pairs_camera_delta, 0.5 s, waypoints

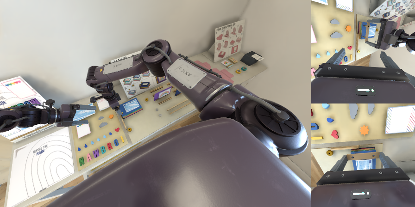R -255 26 693, 0 53 85, -51 -73 45, 99. L -353 64 552, 61 7 79, 61 -68 -41, 110. Base. Head -31 58. Camera 700, 0 -53 -85

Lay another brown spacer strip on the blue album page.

R: position x=+7 y=-1 z=+5 rotation rx=-0.1 ry=-0.1 rz=+0.0 grip=-11 | L: position x=+1 y=+0 z=+0 grip=+1 | base forward=+0 left=+0 turn_left=+0.0
